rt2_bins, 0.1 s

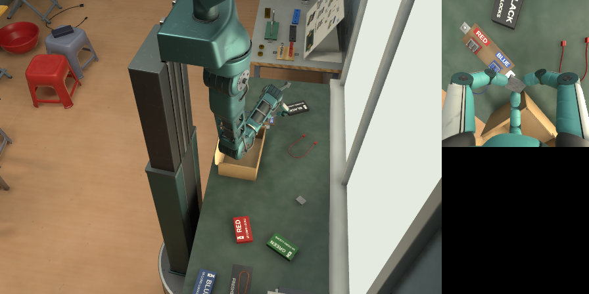R 177 408 891, 12 22 -97, 39 -91 -16, 30, tips 0 -23 135, 20 12 136, -20 12 136. Base. Camera 311 -868 2180, -18 62 -76, 97 26 -2

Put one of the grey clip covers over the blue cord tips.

0 120 136 120 119 134 116 229 128 128 128 128 128 128 128 128 128 128 128 128
